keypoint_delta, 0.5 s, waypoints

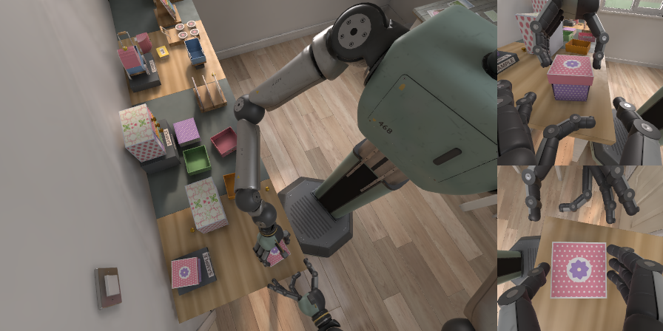R 91 909 43, 21 90 -39, -82 -6 -57, 92, tips 0 -57 145, 23 49 147, 0 53 147, -23 51 146. L 155 928 -29, -44 35 83, 88 -1 48, 120, tips 0 62 145, 23 -99 132, 0 -76 145, -23 16 125. Base. Camera 1003, -1 92 39, 100 1 0

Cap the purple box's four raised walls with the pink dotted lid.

R488404521511500508490499493t500495500i500513500m500508500r500510500 L505487489505500502497500498t500500500i500501500m500500500r500500500 B500500500
